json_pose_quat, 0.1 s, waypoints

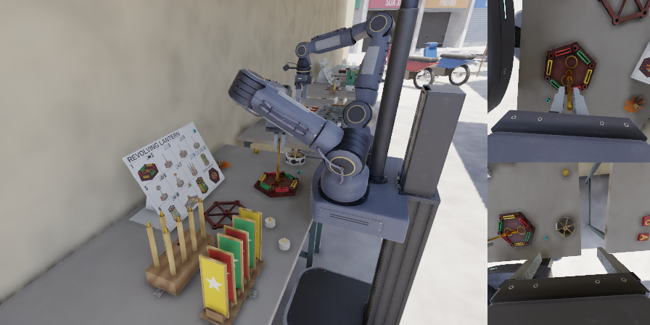R 341 -352 1147, 0 0 -100, 0 -100 0, 110. L 348 -58 1008, 0 0 -100, 98 17 0, 15. Base. Camera 8 988 1460, 40 -81 -43, -90 -43 -2
{"right": {"position": [0.341, -0.352, 1.147], "rotation": [0.001, -1.000, 0.001, 0.001], "gripper": 0.110}, "left": {"position": [0.348, -0.058, 1.008], "rotation": [0.000, 0.643, 0.766, 0.000], "gripper": 0.015}, "base": [0.000, 0.000, 0.000]}

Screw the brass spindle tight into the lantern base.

{"right": {"rotation": [0.000, -1.000, 0.001, 0.000]}, "left": {"rotation": [-0.001, 0.530, 0.848, 0.000]}, "base": [0.001, 0.000, 0.001]}
